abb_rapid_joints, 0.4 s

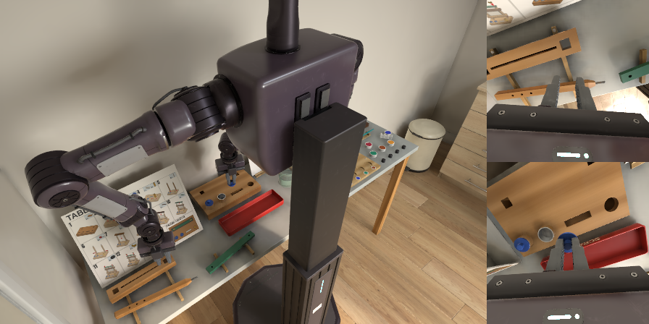R joints -1 5 -44 91 -3 -84 -114, 348 16 894, 6 0 -100, -33 -94 -2, 12. L joints 51 84 -120 109 -22 -21 79, 189 401 875, 0 0 -100, -38 -92 0, 24. Torso joints 945. Base. Camera -462 451 1797, 64 -40 -66, -57 -82 -7
T_ROB_R: MoveAbsJ [-1.5,4.9,-43.7,91.0,-3.3,-83.8,-113.6], vmax, fine, tool0;
T_ROB_R: g_MoveTo 12.1;
T_ROB_L: MoveAbsJ [50.8,84.3,-119.9,108.9,-22.4,-21.3,79.1], vmax, fine, tool0;
T_ROB_L: g_MoveTo 24.2;
Set_torso [944.7];
Set_base [0.0,0.0,0.0];

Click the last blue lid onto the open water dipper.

T_ROB_R: MoveAbsJ [5.4,-2.4,-43.8,75.1,-11.2,-79.8,-121.6], vmax, fine, tool0;
T_ROB_R: g_MoveTo 0.0;
T_ROB_L: MoveAbsJ [50.8,84.4,-120.0,109.0,-22.4,-21.4,79.1], vmax, fine, tool0;
Set_base [0.0,-0.2,0.0];
